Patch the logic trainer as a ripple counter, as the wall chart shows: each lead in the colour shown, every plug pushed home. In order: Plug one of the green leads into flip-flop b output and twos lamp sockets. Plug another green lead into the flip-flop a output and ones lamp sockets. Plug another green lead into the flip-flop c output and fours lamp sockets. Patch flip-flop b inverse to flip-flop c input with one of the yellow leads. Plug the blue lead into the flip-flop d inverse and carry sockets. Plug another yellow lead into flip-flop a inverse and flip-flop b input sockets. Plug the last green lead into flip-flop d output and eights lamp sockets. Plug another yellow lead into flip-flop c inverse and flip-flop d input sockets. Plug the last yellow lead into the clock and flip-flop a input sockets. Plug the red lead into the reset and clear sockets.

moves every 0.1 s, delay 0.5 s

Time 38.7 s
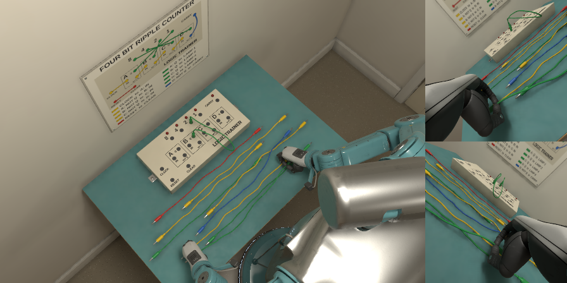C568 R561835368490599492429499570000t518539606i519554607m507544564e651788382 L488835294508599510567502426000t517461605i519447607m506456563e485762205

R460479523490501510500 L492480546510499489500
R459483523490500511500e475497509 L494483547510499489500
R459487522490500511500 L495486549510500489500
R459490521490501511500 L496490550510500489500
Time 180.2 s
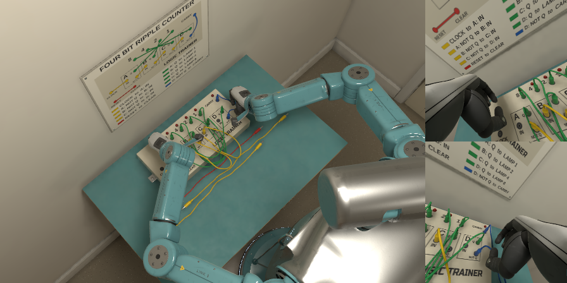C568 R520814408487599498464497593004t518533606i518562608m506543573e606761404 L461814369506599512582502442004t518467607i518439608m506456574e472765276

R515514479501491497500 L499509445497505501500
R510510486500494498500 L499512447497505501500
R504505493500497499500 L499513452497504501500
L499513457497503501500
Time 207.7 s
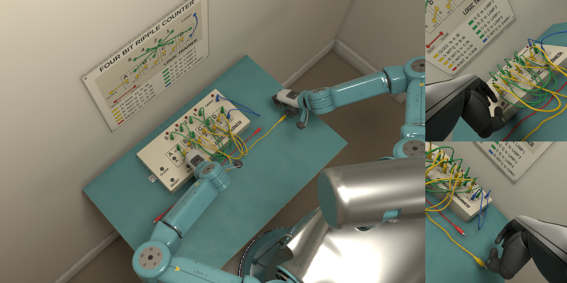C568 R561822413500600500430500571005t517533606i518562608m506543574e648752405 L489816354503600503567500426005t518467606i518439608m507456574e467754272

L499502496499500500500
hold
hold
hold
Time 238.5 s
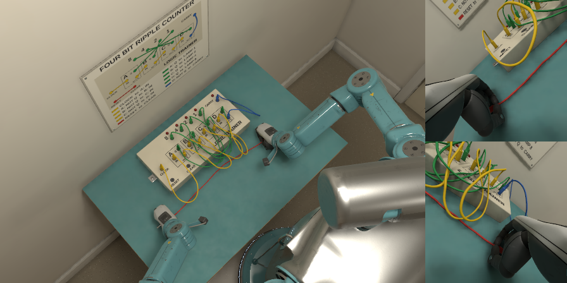C568 R546846392499600501453498588000t518539605i519554607m506545563e614766404 L463846319499600501570501429000t518462606i519447607m507456567e465755243

R499470495491495512500m500500501 L508470496511500487500
R492467500490495513500t501505498i501495497 L500467505511501487500
R487467502490496513500i501494497m500500499 L497467512512501487500
R481469503490496513500t501506497m500500498e514483502 L497469516512500487500
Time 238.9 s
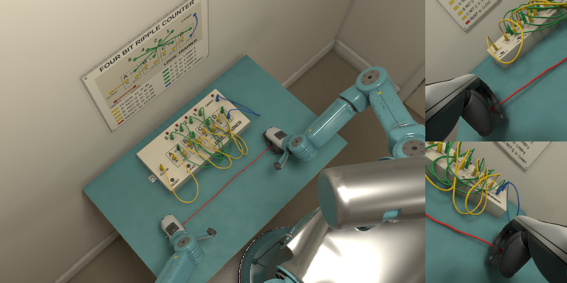C568 R553841384493600497452499587000t517539605i519554608m506544564e622765405 L472841310504600507571502429000t518462606i519447607m507456565e467753231

R472473505491496513500e503487503 L497474522512500487500
R464478506491496513500e493494503 L497479529512501488500
R457484506491496512500e483499504 L497486534511501489500e490501520
R453489507492496510500 L498490537509500489500
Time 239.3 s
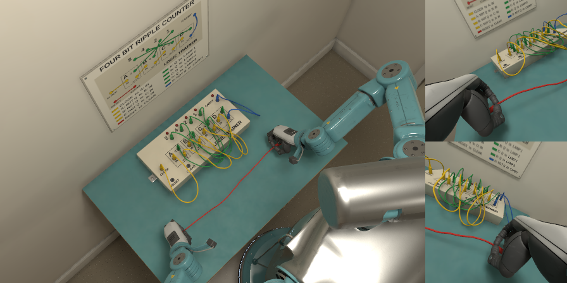C568 R553829381476596482446502584000t518539606i519554608m506544565e635758406 L478829308522595523570501429000t518462606i519447607m507455563e471747218

R451491507493496510500 L498493538509500490500
R451492506493497510500 L498494538509500491500
R452493506493497510500 L498494537509500491500
R452493507494497510500e467506497 L498494537509500491500
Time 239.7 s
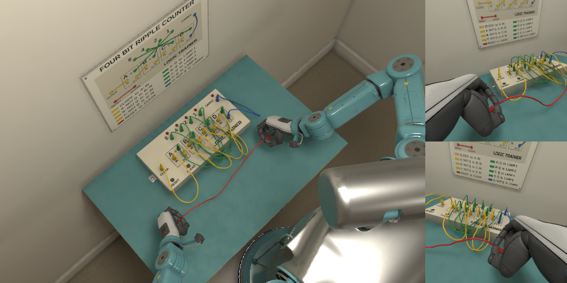C568 R540816381460586468440503580000t518539606i519553608m506544564e637753408 L477817318539583539570501429000t518462606i519447607m507455563e470744217

R453493507494498509500e466505496 L497495537509500491500
R457494507494498509500e468504495 L497500534508500492500
R467496507495498507500e475505494 L496510526506500493500
R478498507497499505500e483504495 L495518518505500495500
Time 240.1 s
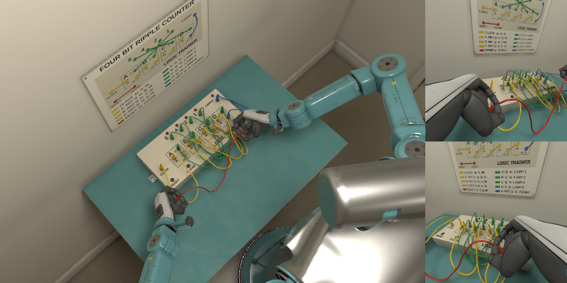C568 R519812383451575455435503576000t518539606i519553608m506544564e625755408 L476813334551570549570500428000t518462606i519447607m507455563e466747229

R488499506498500503500e491503497 L495518510503499497500
R495500504499500502500 L497514504
L498507502
hold
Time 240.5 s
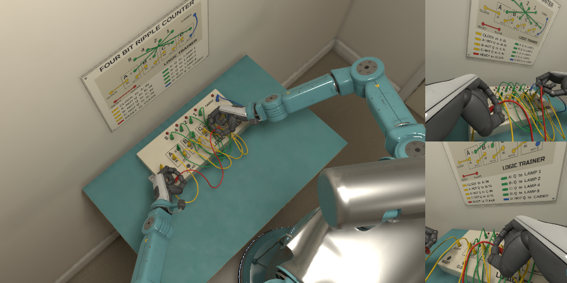C568 R499808386444562446432501573000t518539606i519553608m506544564e610757407 L475810350560556557569500428000t518462606i519447607m507455563e465754240

hold
L500500499
hold
hold
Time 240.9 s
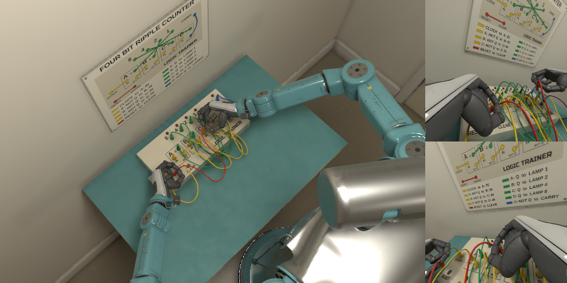C568 R492807388441557443430500572000t518539606i519553608m506544564e606758405 L474817356562550560569499428000t518462606i519447607m507455563e466761246

hold
hold
hold
hold
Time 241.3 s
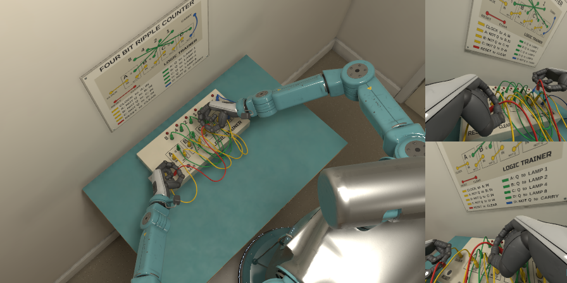C568 R492807388441557443431500572000t518539606i519553608m506544564e606758405 L473818356562550560570500428000t518462606i519447607m507455563e466761247

L502511502501500500500
L503520503
L503518502
L500511500
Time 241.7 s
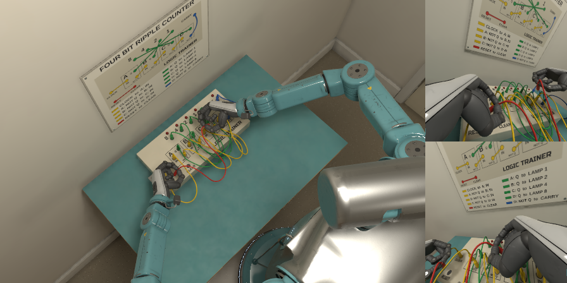C568 R492807388441557443431500572000t518539606i519553608m506544564e606758405 L473818356562550560570500428000t518462606i519447607m507455563e466761246

L499508499
L499507499
hold
hold
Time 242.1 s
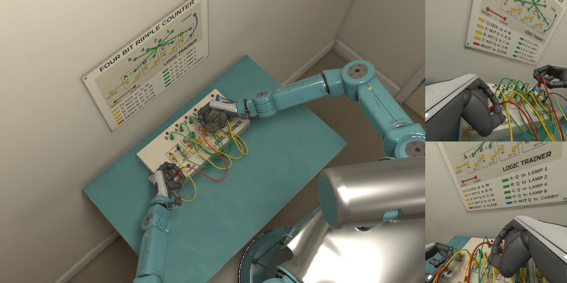C568 R492807388441557443431500572000t518539606i519553608m506544564e606758405 L474822357562550560570500428000t518462606i519447607m507455563e468765248

L498500499500500499500
L496499498
L493497497498500500500
L490496495496500500500
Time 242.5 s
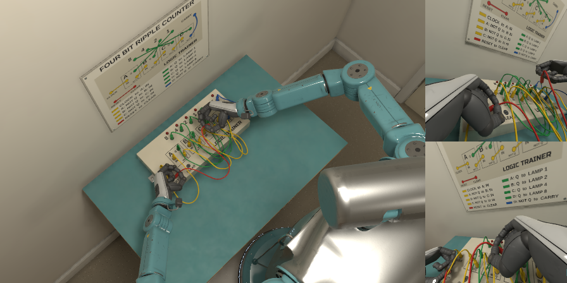C568 R492807388441557443431500572000t518539606i519553608m506544564e606758405 L474826356562550561570500428000t518462606i519447607m507455563e469768248

L489497493495501501500
L489499493495500501500
L491502494
R499500500 L493505495497500501500
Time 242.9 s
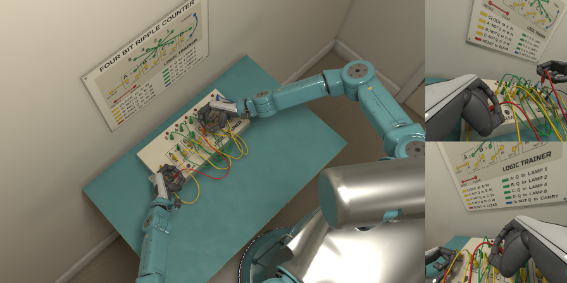C568 R492807388441557443431500572000t518539606i519553608m506544564e606758405 L473826356562549561570500428000t518462606i519447607m507455563e469767248

L495508496494500505500
L497509496491500508500
L498506497493500506500
hold
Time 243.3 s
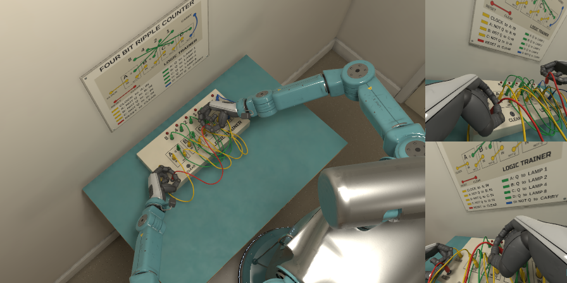C568 R492807388441557443431500572000t518539606i519553608m506544564e606758405 L469824354562554557569497428000t518462605i519447608m507455563e466760249

L499506498499500500500
hold
L499505498
hold
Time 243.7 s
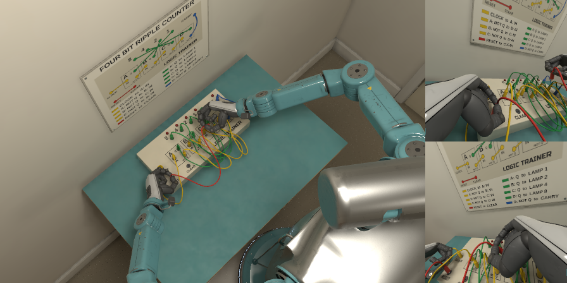C568 R492807388441557443431500572000t518539606i519553608m506544564e606758405 L467826352559561553569496428000t518462605i519447607m507455563e465756250

hold
hold
hold
hold
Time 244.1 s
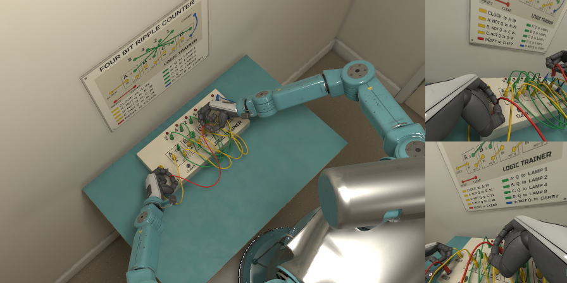C568 R492807388441557443431500572000t518539606i519553608m506544564e606758405 L467826352558563551569495428000t518463605i519447607m507455563e464755251

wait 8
L499502499500500500500i501506497
L500499500500500501500t500496498i500503498m500500502
L500498500496500506500t500501500i500497499m500500504
L500497500491501511500t500505501i499493500m500503508
L500496500488501514500t500505501i499492500m500501509
L500497501488501514500t500504501i499493501
L501499501488501514500i499495500
